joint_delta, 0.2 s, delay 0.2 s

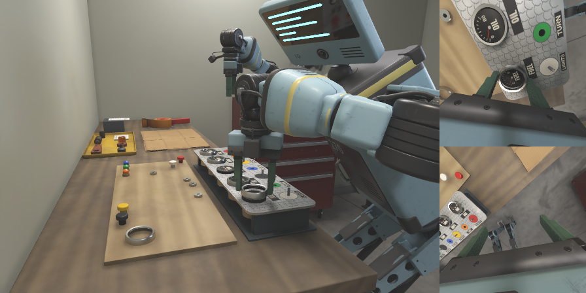R joints 156 58 -86 102 -65 116 -117, 448 -324 1077, 0 0 -100, -22 -98 0, 110. L joints 135 62 -87 120 101 -98 -52, 443 289 909, 0 -1 -100, -94 35 0, 59. Torso joints 297. Base. Camera 544 912 1152, -4 -97 -24, -100 4 0

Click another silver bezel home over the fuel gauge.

R500499500499500500500500 L482504494507482515500488 B500500500
